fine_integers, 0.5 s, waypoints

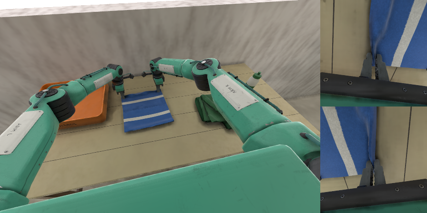R 771 -137 17, -7 -1 -100, 100 6 -7, 5. L 759 118 16, -8 0 -100, -100 -6 8, 8. Base. Head -12 52. Camera 130 -16 658, 60 -13 -79, -21 -98 0
77125,-13739,1729,-21186,-22591,781,451,75854,11821,1629,22510,-21128,-826,780,0,0,0,-2093,9060

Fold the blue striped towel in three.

75556,-13919,6833,-21318,-22558,424,0,74132,11801,6577,22530,-21323,-498,713,8,23,1,-2098,9057
